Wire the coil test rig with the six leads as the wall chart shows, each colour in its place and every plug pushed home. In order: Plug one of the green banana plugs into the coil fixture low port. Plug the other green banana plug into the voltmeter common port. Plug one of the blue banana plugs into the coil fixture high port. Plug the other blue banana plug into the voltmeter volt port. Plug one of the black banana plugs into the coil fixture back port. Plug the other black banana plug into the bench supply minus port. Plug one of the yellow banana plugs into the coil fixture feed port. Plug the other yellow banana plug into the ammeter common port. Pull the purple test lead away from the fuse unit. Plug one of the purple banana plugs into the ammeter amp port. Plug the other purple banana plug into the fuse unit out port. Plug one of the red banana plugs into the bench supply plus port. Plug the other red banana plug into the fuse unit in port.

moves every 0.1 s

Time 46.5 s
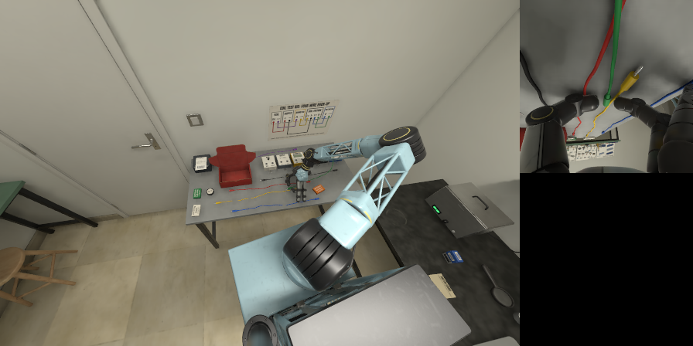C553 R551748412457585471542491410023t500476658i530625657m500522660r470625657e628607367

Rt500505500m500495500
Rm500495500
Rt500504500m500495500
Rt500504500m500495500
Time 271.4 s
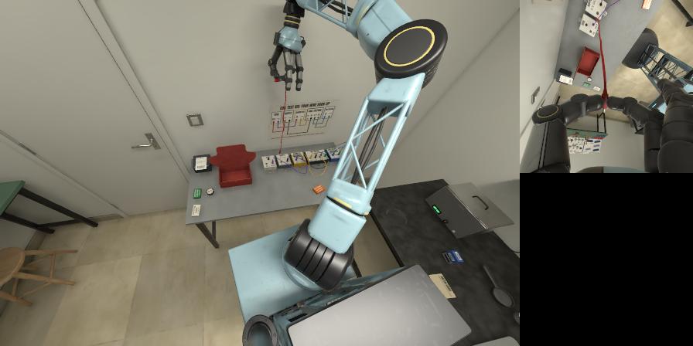C553 R519584447481595475559490420003t500483659i530594676m500510661r470594676e582537363

hold
hold
hold
hold
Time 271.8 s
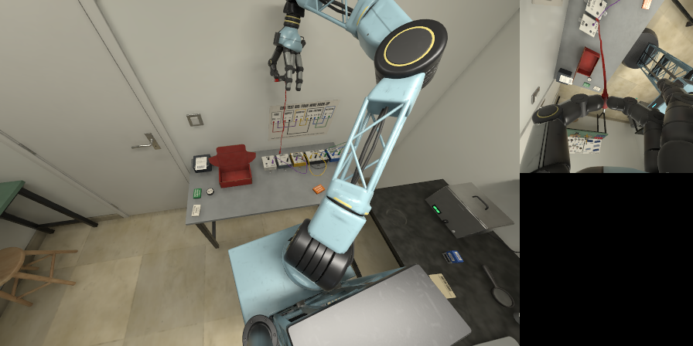C553 R519584447481595475559490420003t500483659i530594676m500510661r470594676e582537363

hold
R498501493
R495502484
R491503473
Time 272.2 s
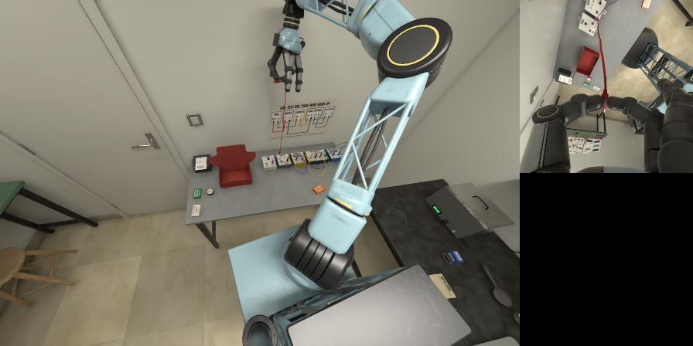C553 R518585444481595475559490420003t500483659i530594676m500510661r470594676e583535360

R488504465t500510493m500486491
R486505461t500512492m500483489e518491477
R486506459t500513491m500481488e522497480
R486506460t500515490m500478486e525503485
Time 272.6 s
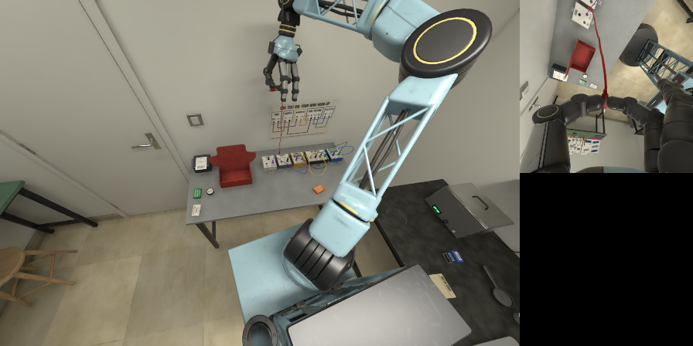C553 R513587430482595475559490420003t500484659i530594676m500510661r470594676e590531352

R486506460499500501500t500517488m500476483e523503486
R485507460t500518487m500474481e524509491
R485509461e521508492
R485511463e518508494
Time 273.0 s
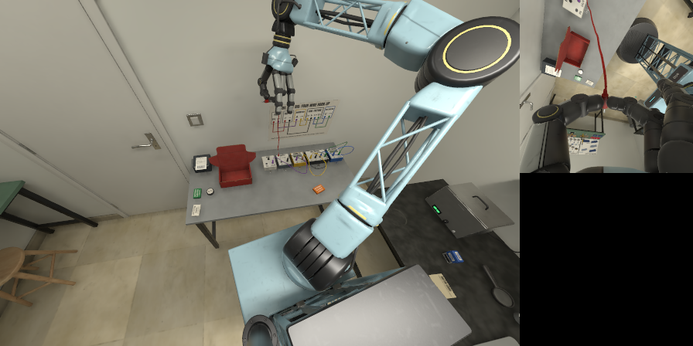C553 R507591413481595475559491420003t500484659i530594676m500510661r470594676e599533347

R484511464e518511498
R483512464e515510498
R484513465e515512500
R484513464e514514503
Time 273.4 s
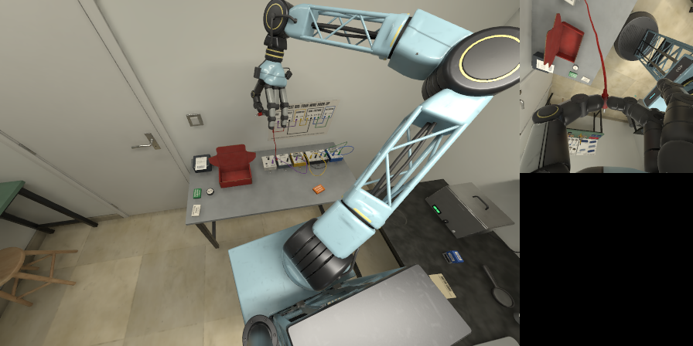C553 R501596399481595475559490420003t500484659i530594676m500510661r470594676e604536345

R484513464e511510501
R484512465
R485512466
R486513470
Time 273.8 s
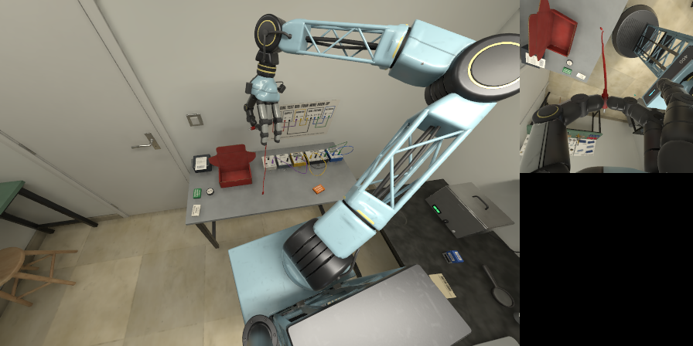C553 R495601384481595475559490420003t500484659i530594676m500510661r470594676e607537344

R490516477
R493518484
R496519489
R497520492
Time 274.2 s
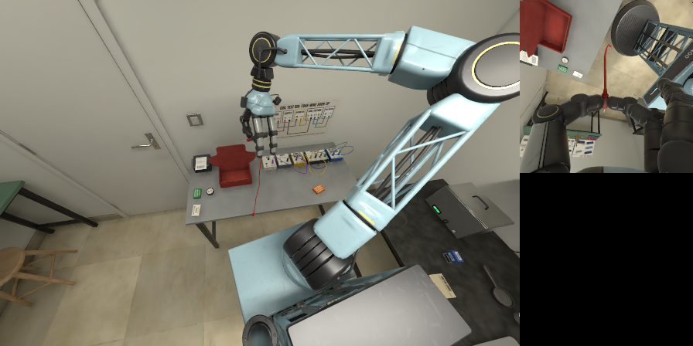C553 R492608377481595474559490420003t500484659i530594676m500510661r470594676e608537343

R499521494t500517488m500476484
R505522498t500514490i500499501m500480487r500499501
R513524502500501501500m500481487
R524527508500502502500m500480487
